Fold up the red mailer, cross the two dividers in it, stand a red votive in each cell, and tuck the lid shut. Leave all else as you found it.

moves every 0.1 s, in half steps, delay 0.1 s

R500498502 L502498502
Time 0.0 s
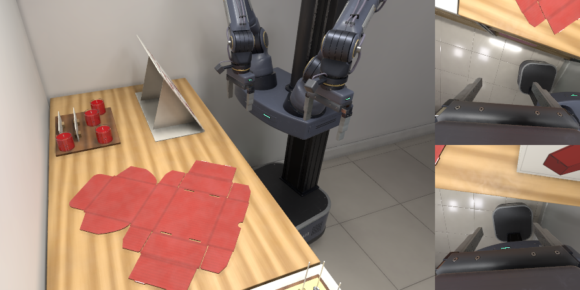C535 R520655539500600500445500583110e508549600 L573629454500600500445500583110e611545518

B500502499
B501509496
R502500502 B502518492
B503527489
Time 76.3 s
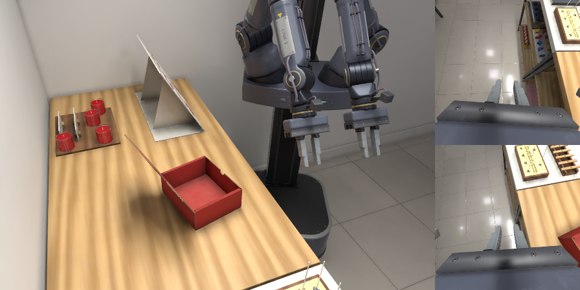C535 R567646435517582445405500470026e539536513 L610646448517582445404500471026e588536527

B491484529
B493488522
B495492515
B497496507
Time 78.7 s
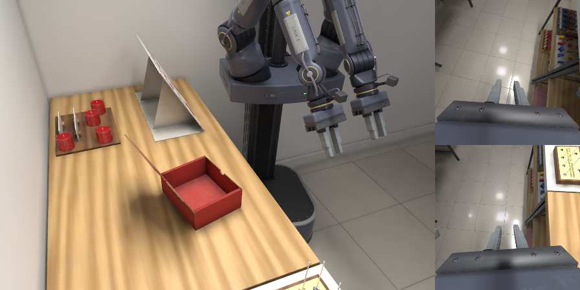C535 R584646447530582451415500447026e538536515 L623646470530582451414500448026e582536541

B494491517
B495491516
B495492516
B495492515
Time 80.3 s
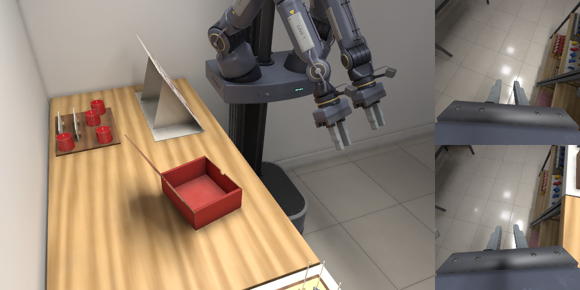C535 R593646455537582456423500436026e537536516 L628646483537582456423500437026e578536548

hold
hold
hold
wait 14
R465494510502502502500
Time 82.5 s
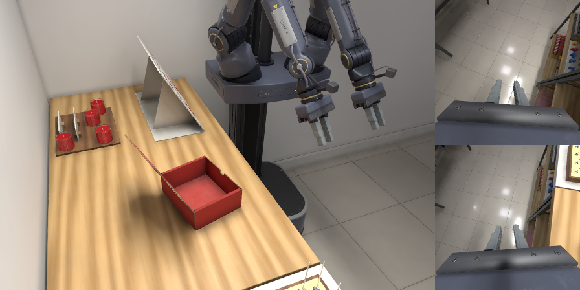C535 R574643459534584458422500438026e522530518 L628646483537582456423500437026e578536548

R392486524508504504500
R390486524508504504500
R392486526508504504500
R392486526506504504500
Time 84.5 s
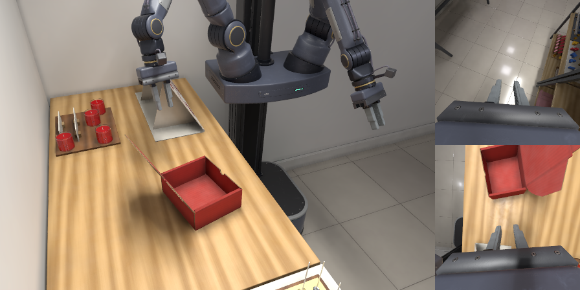C535 R454629483515597479413503450026e473523550 L628646483537582456423500437026e578536547

R394498536508504504500
R398502538506504506500
R397506540506504506500
R397512544508504504500e458526494
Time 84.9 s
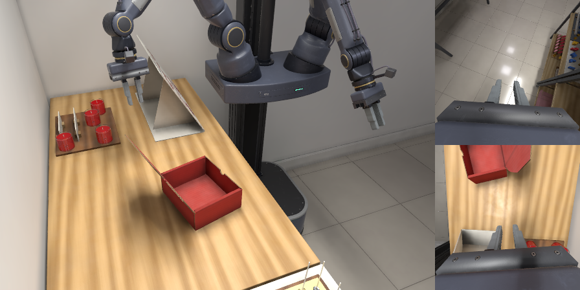C535 R431629491511598484412502453023e467526548 L628646483537582456423500437026e578536547

R401516546508504504500e454530495
R401520550508506506500
R407524551506504506500
R409528553506504504500
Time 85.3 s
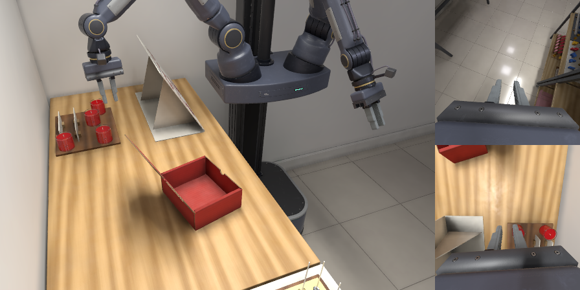C535 R409634501507599489410502456023e457533547 L628646483537582456423500437026e578536547

R409532555508504504500
R410534557508504506500
R414534557506504506500
R414534557506504504500
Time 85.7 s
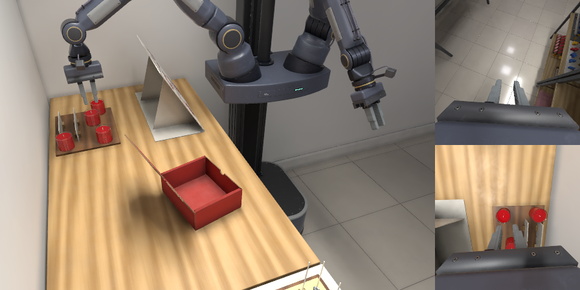C535 R388642513504600494409501458023e447543546 L628646483537582456423500437026e578536547

R412536557506504504500
R415542555506504506500
R423546549506504506500
R450546535
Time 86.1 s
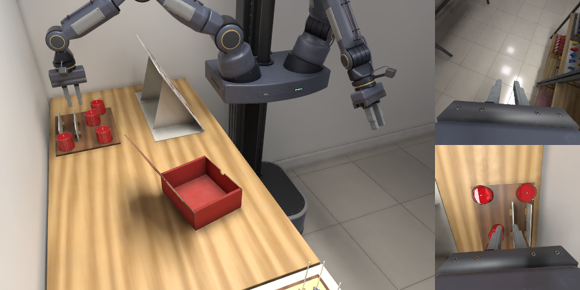C535 R370651524501600499408500461023e436558547 L628646483537582456423500437026e578536547

R475540519502502502500
R492522508
R498508504
hold
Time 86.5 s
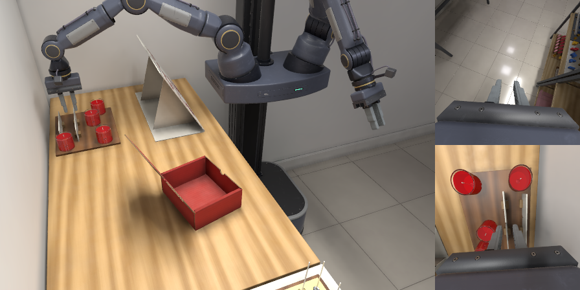C535 R366657526500600500408500462023e433563547 L628646483537582456423500437026e578536547

R502498502
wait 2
R504496500
R504494500
hold
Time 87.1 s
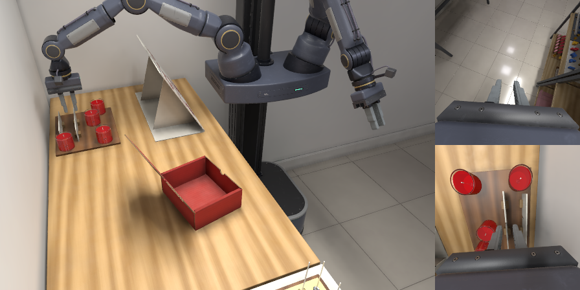C535 R366657526500600500407500462023e434563547 L628646483537582456423500437026e578536547

hold
hold
R504528506
R503558510502502500500
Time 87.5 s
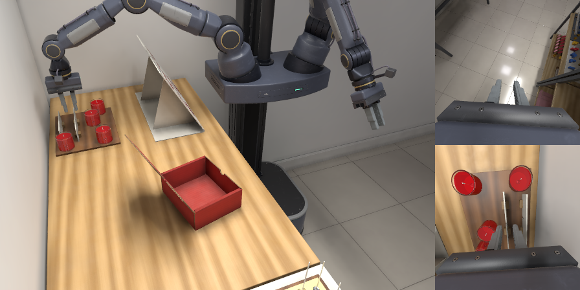C535 R367659526500600500408500462023e433564547 L628646483537582456423500437026e578536547

R503560510
R502546504
R502526502
hold
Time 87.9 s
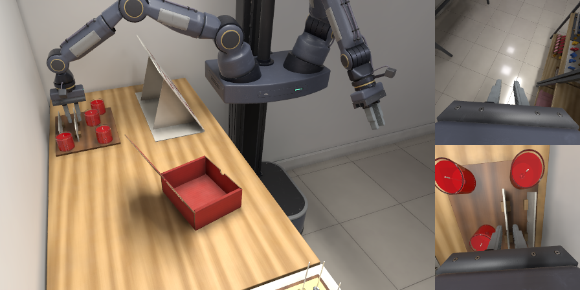C535 R367670527500600501407501463023e431570547 L628646483537582456423500437026e578536547

hold
R502498502500500500477
R502498502
hold
hold
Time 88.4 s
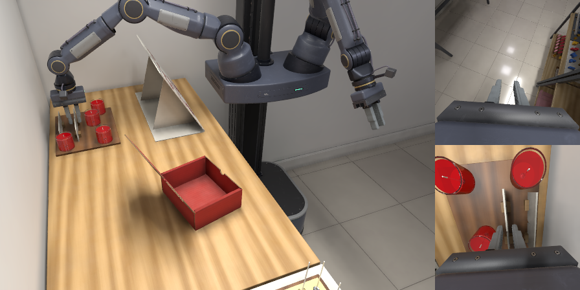C535 R367670527500600501407501463006e431570547 L628646483537582456423500437026e578536547

hold
hold
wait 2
R502468502
R502436500
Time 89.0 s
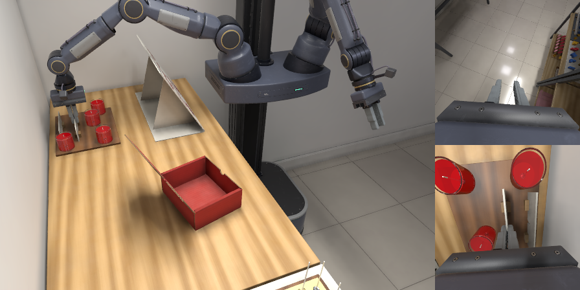C535 R367668527500600501407501463002e431568547 L628646483537582456423501437026e578536547

R510412495
R523408485
R548428469500496500500
R569450452500490500500
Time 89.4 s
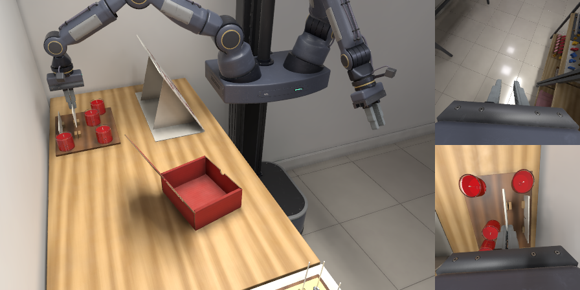C535 R372650523500600500408500462002e438555546 L628646483537582456423500437026e578536547

R579470445500490500500
R582478441500492498500
R582480441500490498500
R584478439500490500500
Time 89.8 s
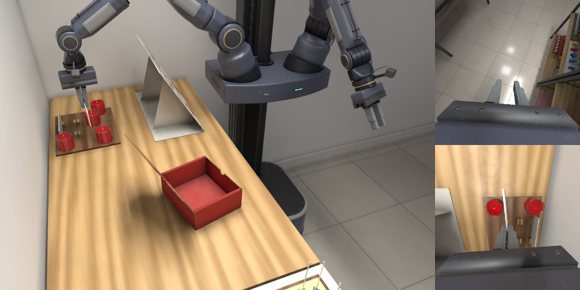C535 R390645510500600501411500455002e448544542 L628646483537582456423501437026e578536547

R584478441498490500500
R584480441498490500500e530472494
R584482441500490500500e526478494
R584484441500492498500
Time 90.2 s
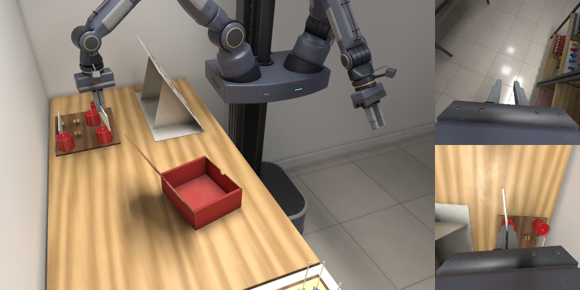C535 R409640496499600500415500448002e456537541 L628646483537582456423500437026e578536547

R584488439500492498500
R582490439500490500500
R586492439500490500500
R586494439500490500500
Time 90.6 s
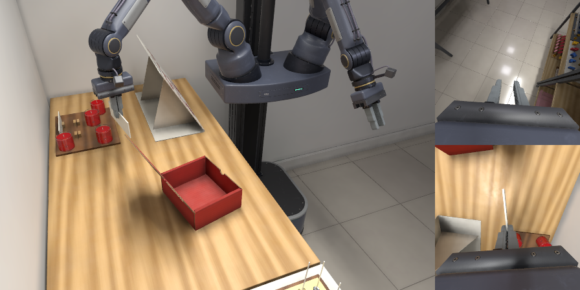C535 R427639483500600501418500442002e461534537 L628646483537582456423500437026e578536547

R584498439498490500500
R586502439498490498500
R586504439500490498500
R584506441500490500500
